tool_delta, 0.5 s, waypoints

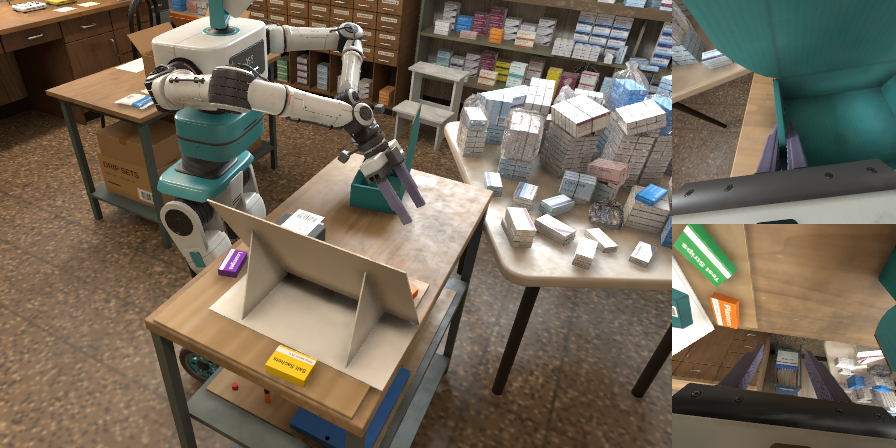R 206 672 1012, 55 77 -31, 49 0 87, 76. L 190 789 1417, 55 82 -16, -28 0 -96, 9. Base. Camera 811, 2 58 82, 100 -3 0

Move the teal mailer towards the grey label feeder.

R500501567499499500500 L511500485500500500497 B500500500
